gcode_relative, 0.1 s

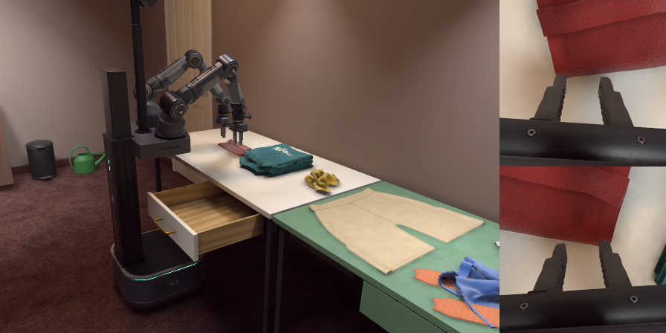R 504 -92 860, 0 0 -100, 22 -97 0, 34. L 518 104 859, 0 1 -100, -32 -95 -1, 35. Base. Camera -679 -1948 1491, 53 78 -33, 83 -56 2

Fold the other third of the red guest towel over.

T1 G91 G1 X2.4 Y0.4 Z-1.2 A0.0 B0.0 C3.4 S31.1
T2 G91 G1 X2.0 Y-0.6 Z-1.0 A0.1 B0.0 C-3.1 S31.5
